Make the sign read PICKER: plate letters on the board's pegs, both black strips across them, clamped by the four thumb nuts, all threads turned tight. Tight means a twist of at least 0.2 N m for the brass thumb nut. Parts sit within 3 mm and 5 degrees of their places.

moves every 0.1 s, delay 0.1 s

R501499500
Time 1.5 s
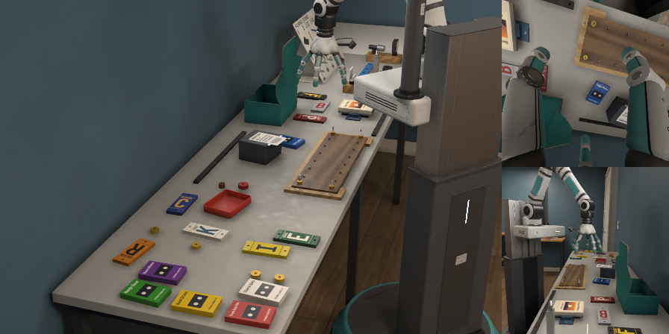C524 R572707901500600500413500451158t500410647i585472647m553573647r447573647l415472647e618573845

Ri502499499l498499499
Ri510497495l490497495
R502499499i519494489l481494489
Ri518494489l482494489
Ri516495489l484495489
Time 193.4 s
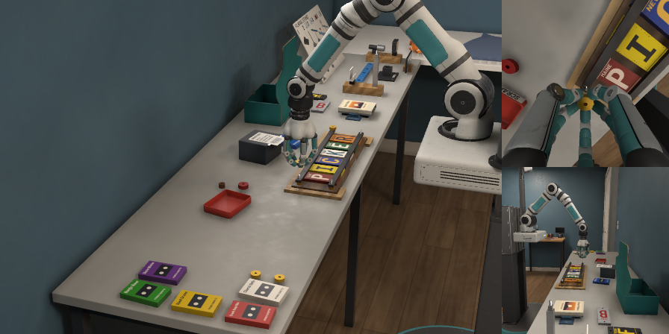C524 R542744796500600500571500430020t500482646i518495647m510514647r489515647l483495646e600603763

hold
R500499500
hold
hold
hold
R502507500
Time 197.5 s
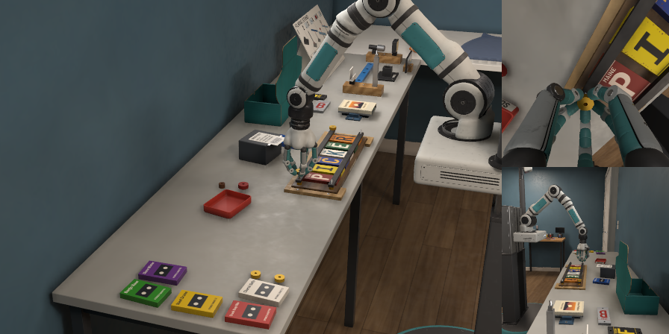C524 R543752796500600500571500430020t500482646i518495647m510514647r489515647l483495646e596608766

R501504500i482510489r513485489l516506491
R501503500
hold
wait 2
R501500500
R500502500
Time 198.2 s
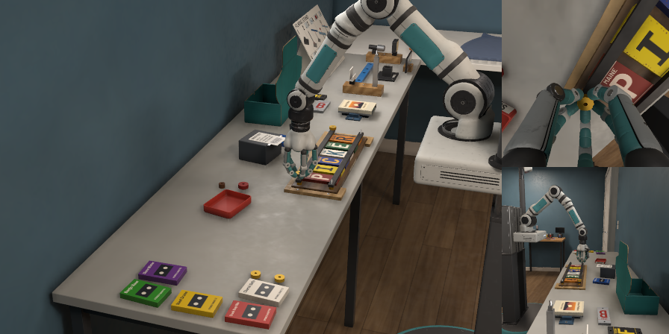C524 R543754796500600500571500430020t500482646i518495647m510514647r489515647l483495646e596609766

R500503500
R501502500500504500500
R501500500500522500500
R501500500500541500500
R501500500500550500500
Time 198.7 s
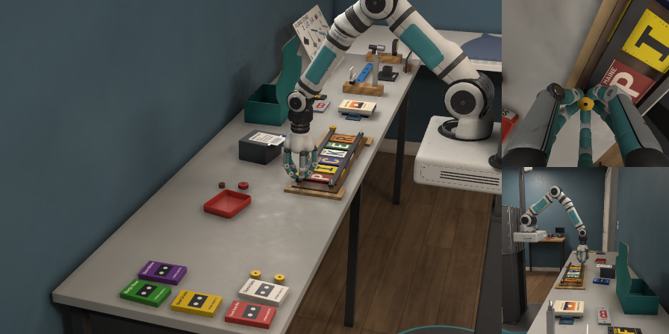C524 R543755796500600500554500416020t500482646i518494647m511514647r490515647l483495646e595610766

R501500500500552500500m488485490l517504491
R501500500500552500500
R501500499500552500500
R501500499500551500500
R501500500500551500500
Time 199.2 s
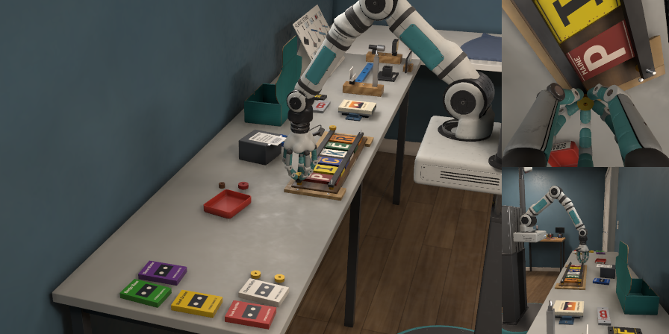C524 R543755796500600500460500408020t500481646i518494647m510514647r489515647l483495646e595610766

R501500500500552500500
R501500499500552500500
R501500499500552500500
R501500499500552500500
R501500499500552500500
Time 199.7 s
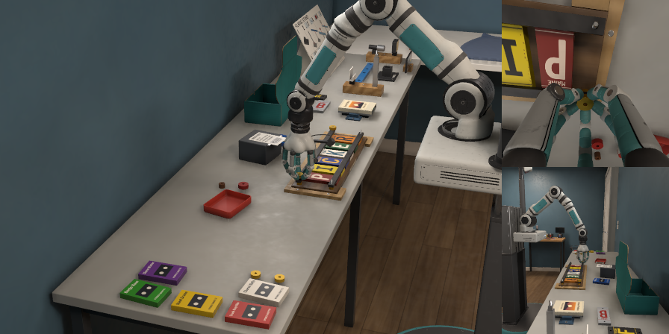C524 R543755796500600500402500482020t500482646i517494647m510514647r489515647l483495647e595610766

R501500499500552500500
R501500499500551500500
R501500499500551500500
R501500499500552500500
R501500499500552500500
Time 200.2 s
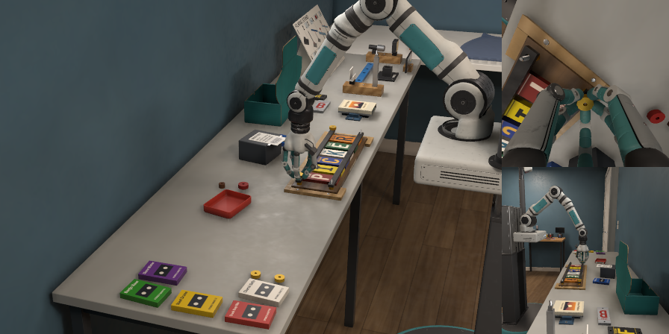C524 R543755796500600500430500571020t500482646i517495647m510515647r489515647l483495647e595610766

R501500499500552500500
R501500499500552500500
R501500500500552500500
R501500500500551500500i483511489m490484489r512484489l517505490
R501500499500551500500
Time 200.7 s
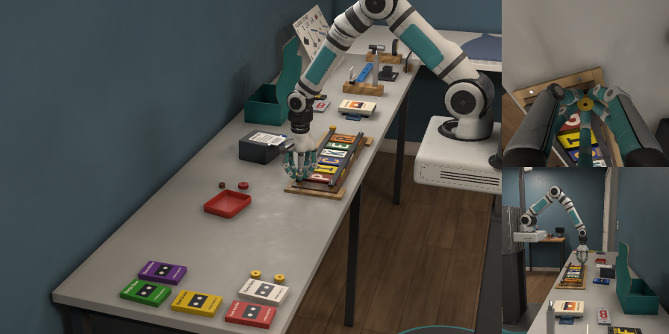C524 R543755796501600500521500598020t500482646i517495647m510515647r489515647l483495647e595610766

R501500499500552500500
R501500500500552501500
R501500500500552501500
R501500500500552500500t500510494i484508490m491485490r512486490l516504491
R501500500500552500500t500504498i493505496m496493496r506494496l507502497
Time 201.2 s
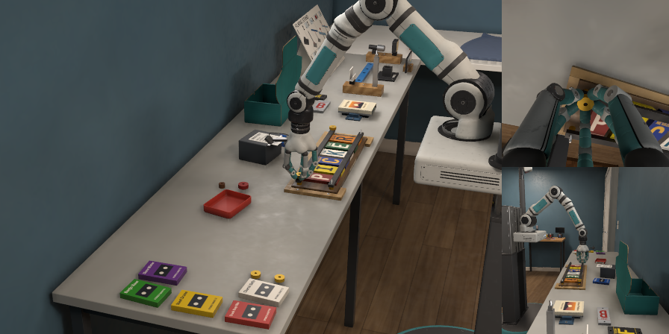C524 R543755796500600500596500528020t500482645i518495647m510515647r489515647l483495646e595610766

R501500499500551500500t500499500i500501500m500501500r500500501l500501500
R501500500500538500500i500501500r499500500l499500500
R501500500500517500500i500501500m500501500r499500500
Rt500499499i501501499r499500499l499499499
Rt500498499i502500499m501501499r499501499l498499499
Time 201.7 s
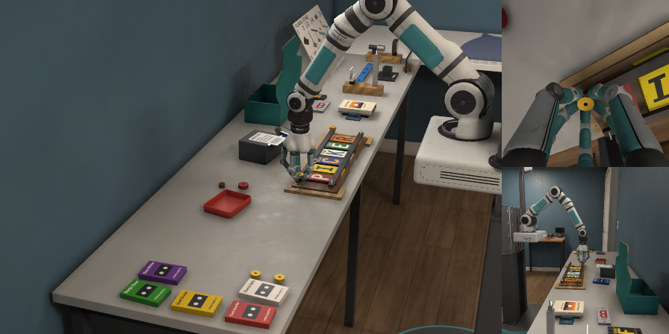C524 R543755796501600500597499475024t500480646i519494647m512516647r488516647l481495647e595610766

Rt500495500i504500499m502503499r497504499l496498500
R501499500500496500500t500497500m502504499
R501499500500484501500m502503500r498503500
R500499500500470501500t500500501i502499500l498499500
R501499501500458500500i501499500
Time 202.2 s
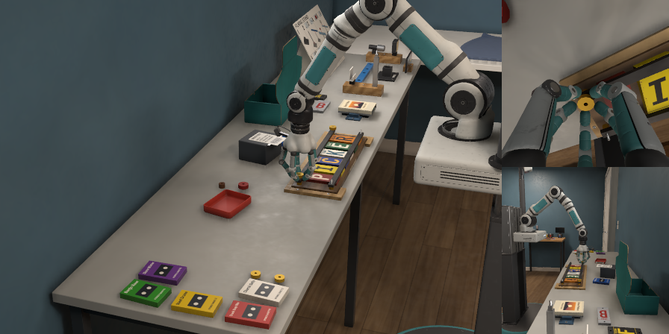C524 R543755795500600500600500492032t500476645i523494646m514520646r485520646l478493647e595610766

R501499501500451500500t500499501
R501499500500449500500
R501499500500449500500
R501499500500449500500
R501499500500449500500
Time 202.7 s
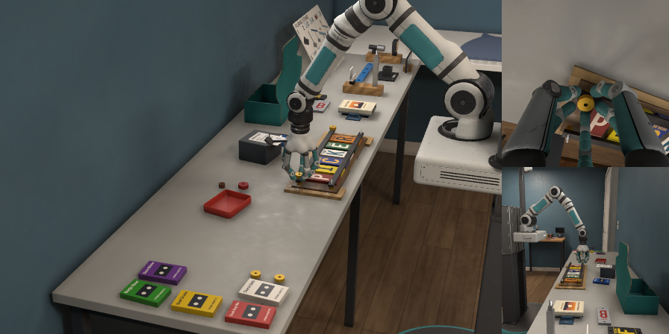C524 R543755796500600500567500574033t500475646i524493646m514520646r485520646l477493646e595610766

R501499500500448500500
R501499500500448500500
R501499500500449500500
R501499500500449500500
R501499501500448500500
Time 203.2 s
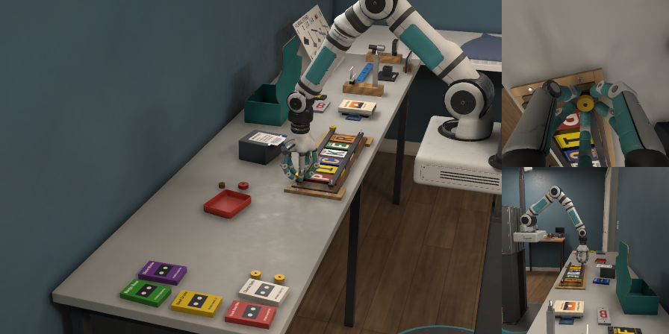C524 R543755795500600500476500597033t500475646i524493646m514520646r485520646l477493646e595610766

R501499501500448500500
R501499500500449500500
R501499500500449500500
R501499500500448500500
R501499500500448500500
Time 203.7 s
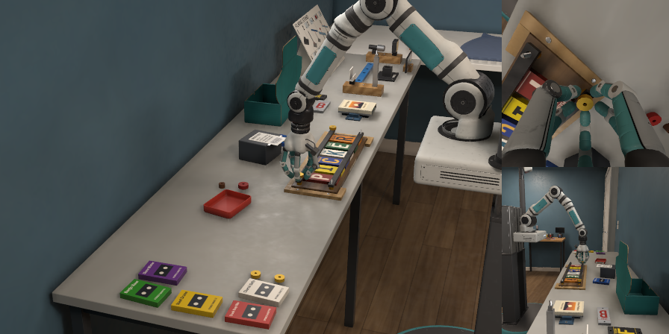C524 R543755796500600500406500534033t500475646i524493646m514520646r485520646l477493646e595609766

R501499500500449500500
R501499500500449500500
R501499500500448500500
R501499500500448500500
R501499500500449500500
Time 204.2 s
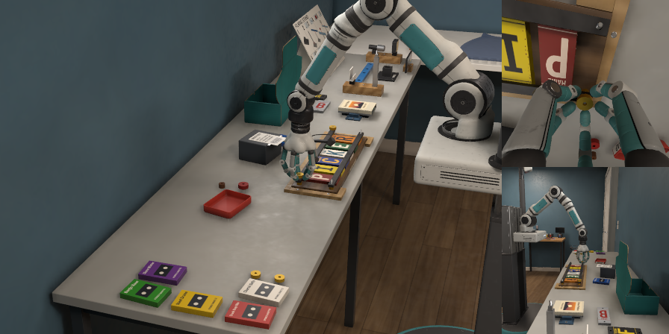C524 R543755796500600500419500441033t500475646i524493646m514520646r485520646l477493646e595609766

R501499500500449500500
R501499500500448500500
R501499500500448500500
R501499500500449501500
R501499500500449501500
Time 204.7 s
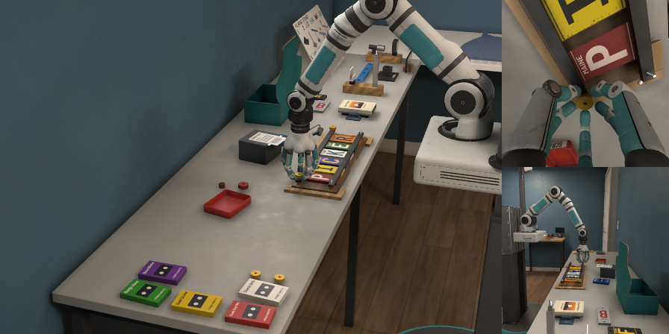C524 R543755795500600499504499400033t500475646i524493646m514520646r485520646l477493646e595609766

R501499501501449500500
R501499500501455500500t500502500i498500500m499498500r501499500l502500500
R501499500500473500500t500505500i495501500m498496500r503497500l504501500
R501499500500490500500l504501500
R501500500500497500500t500505500i495501500m497496500r503496500l504502500
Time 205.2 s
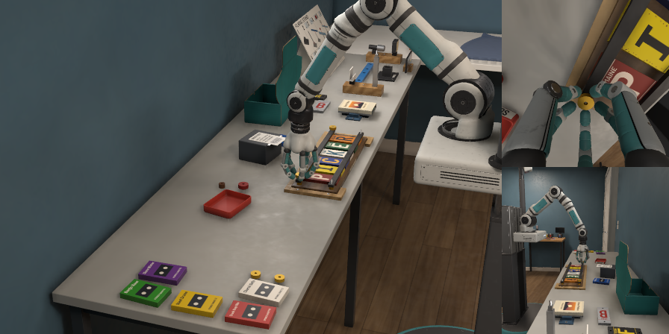C524 R543755796500600500569500428028t500478646i522493647m513518647r486519647l479493647e595609766

R501500500t500505500i495501500m497496500r503496500l505502500
R501499500500499501500t500499500i499500500m499500500r503496500
R501499500500505501500r500499500l505501500
R501500500499525500500t500505497i494502497m496494497r503496497l505501497
R501500500499543500500t500511496i487504494m492489494r507490494l511503494
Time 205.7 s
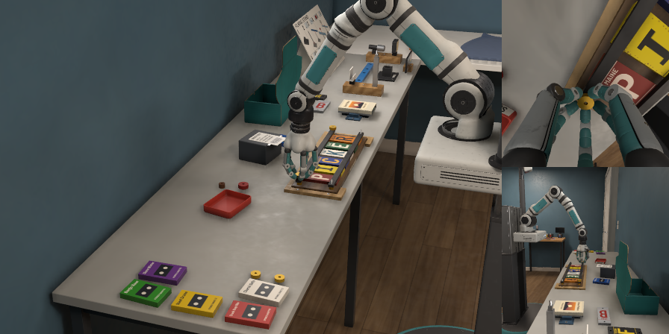C524 R543755795500600500565500424025t500479647i520493647m512517647r489516647l483495647e595609766

R501500501500550500500t500512495i485506492m491487492r508488492l512504492
R501499500500552500500t500513494i483507491m490486491r509487491l515504491
R501499500500552500500t500514493i483507490m490485490r510485490l517504490
R501499500500552500500i482507489m489484489
R501499499500552500500r510484490l517505490
